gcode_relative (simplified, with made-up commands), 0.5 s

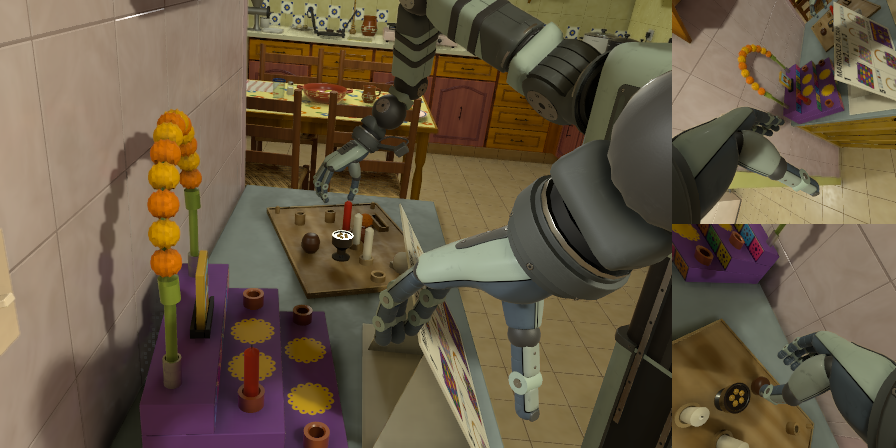R 263 -567 162, 2 -1 -100, 100 -9 2, 43, tips 13 12 104, 18 67 106, 3 67 105, -10 67 102. L 546 203 378, 0 0 -100, -28 96 0, 81, tips 13 10 103, 18 -89 104, 3 -89 105, -11 -90 102. Base. Camera 770 446 614, -41 -81 -41, -91 41 8

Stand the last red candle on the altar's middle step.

T1 G91 G1 X-64.3 Y-93.7 Z-27.6 A0.6 B0.2 C-9.8 S43.0
T2 G91 G1 X-0.1 Y-0.4 Z0.1
